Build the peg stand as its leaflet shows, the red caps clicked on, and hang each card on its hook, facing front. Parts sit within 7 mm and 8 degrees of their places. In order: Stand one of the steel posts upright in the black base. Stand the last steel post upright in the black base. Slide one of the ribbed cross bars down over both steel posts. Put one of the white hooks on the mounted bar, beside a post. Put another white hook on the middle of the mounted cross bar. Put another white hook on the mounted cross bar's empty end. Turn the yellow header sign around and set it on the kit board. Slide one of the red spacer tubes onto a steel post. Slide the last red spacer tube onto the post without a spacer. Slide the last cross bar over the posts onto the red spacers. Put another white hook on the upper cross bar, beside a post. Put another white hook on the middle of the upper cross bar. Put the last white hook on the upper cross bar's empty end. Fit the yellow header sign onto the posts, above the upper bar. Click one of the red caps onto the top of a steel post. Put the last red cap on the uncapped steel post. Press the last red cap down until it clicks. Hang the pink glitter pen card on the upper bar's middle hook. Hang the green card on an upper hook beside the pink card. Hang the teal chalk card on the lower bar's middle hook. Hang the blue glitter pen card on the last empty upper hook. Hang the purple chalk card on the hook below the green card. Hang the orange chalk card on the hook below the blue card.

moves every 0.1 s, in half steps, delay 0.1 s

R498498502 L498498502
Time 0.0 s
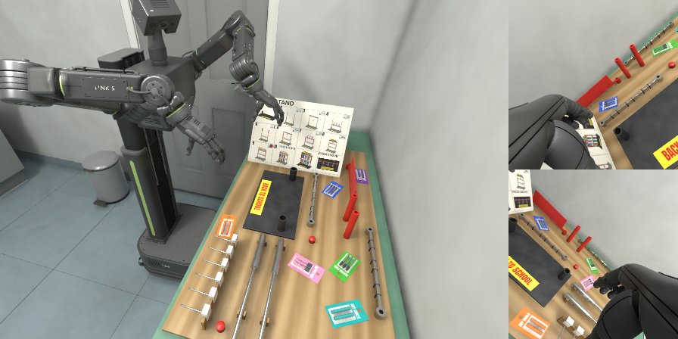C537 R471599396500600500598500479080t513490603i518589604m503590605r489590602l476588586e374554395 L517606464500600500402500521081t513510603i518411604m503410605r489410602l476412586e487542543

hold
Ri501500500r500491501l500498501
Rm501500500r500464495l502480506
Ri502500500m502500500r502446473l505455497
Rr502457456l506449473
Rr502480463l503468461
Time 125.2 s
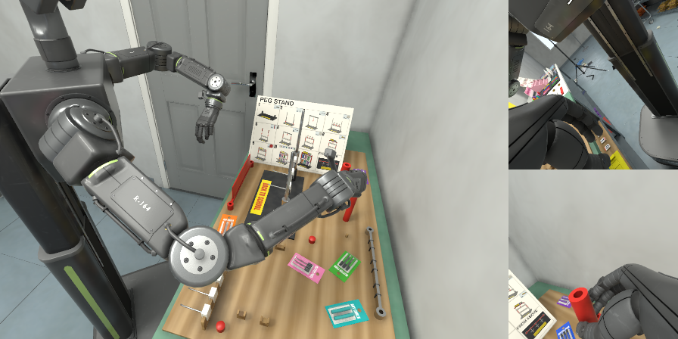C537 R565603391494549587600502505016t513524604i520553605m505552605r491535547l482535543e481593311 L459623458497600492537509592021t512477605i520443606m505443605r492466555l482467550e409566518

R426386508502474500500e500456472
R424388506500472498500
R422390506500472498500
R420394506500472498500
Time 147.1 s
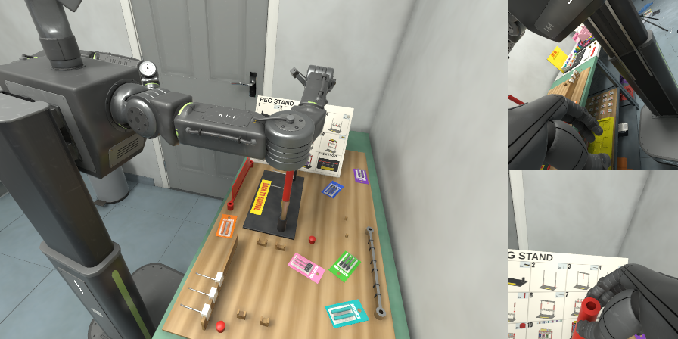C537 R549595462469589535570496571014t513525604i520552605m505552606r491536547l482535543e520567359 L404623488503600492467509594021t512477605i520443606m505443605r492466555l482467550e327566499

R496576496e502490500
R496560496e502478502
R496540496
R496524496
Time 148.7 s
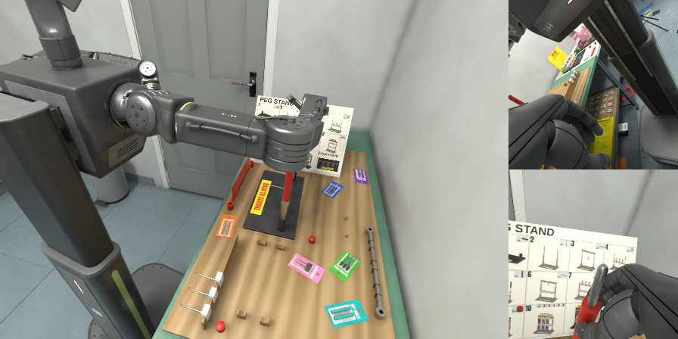C537 R549611462469589535570496571019t513523604i520554605m505555606r491536547l482535543e520565359 L404623488503600492467509594021t512477605i520443606m505443605r492466555l482467550e327566499

Rt499496500r500499503
Rr500499506l501499504
R498496496t500499500i500502500m501501500l500500503
R501484492t500495500i500505500m501505500
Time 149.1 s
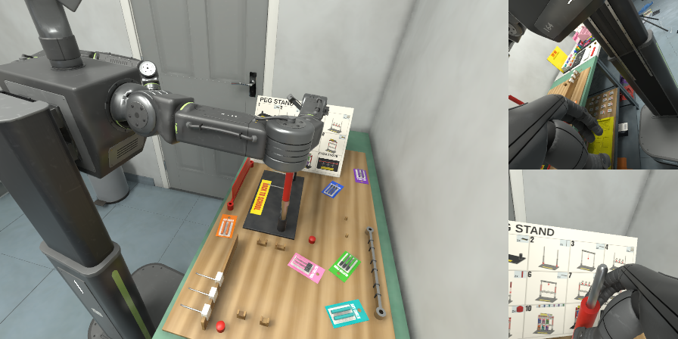C537 R549611462469589535570496571031t513517605i520561605m505561606r491534553l482533547e520565359 L404623488503600492467509594021t512477605i520443606m505443605r492466555l482467550e327566499

R507468487r500500502l500500501
R512448479
R518432471t500499500l501500501
R523420464
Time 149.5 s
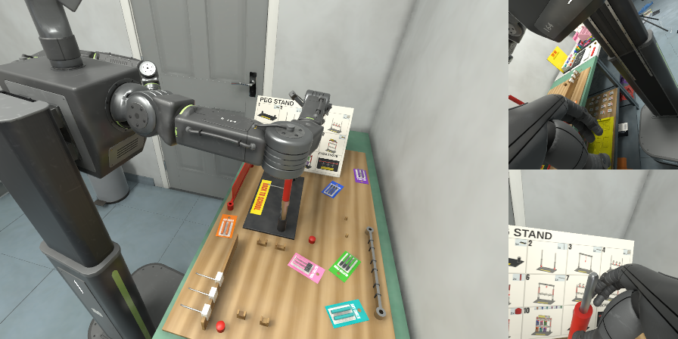C537 R551605460469589535570496571040t513513605i520566605m506566606r491534555l482534549e519572358 L404623488503600492467509594021t512477605i520443606m505443605r492466555l482467550e327566499

R529414460t500504500i500497500m500496500l501499501
R544422446t500506500i500495500m500494500l500499501
R559442431i500495500m500494500
R570480416500506502500t500501500i500499500m500499500
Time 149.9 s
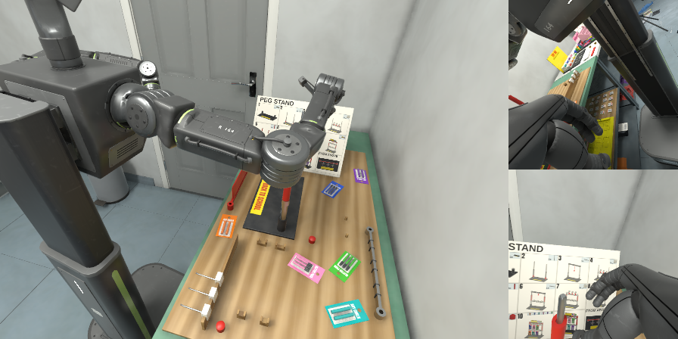C537 R556593454470589535570496571034t513516605i520563605m506563606r491534556l482533550e518574357 L404623488503600492467509594021t512477605i520443606m505443605r492466555l482467550e327566499

R573516408498512502500t500505499i499497500m500497499r500500499
R569546402498518504500t500501500m500499500r501500500
R563562401498524504500t500503499m500497499r501500500e476552478
R557570399498530506500t501507499i500496499m500495499r500500498l500500498e474550476
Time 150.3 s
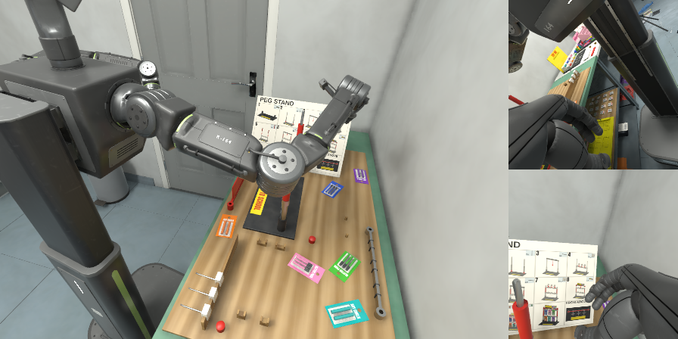C537 R570595437470588537575497566026t513520604i520559605m506559605r492534555l482533550e515584355 L404623488503600492467509594021t512477605i520443606m505443605r492466555l482467550e327566499

R550572398496534506500t500500501i501500500m499500500r499500500l501500500
R546574398494536506500t500498501
R542576396494536506500m500503501r500500501l500500501
R538578397494536506500
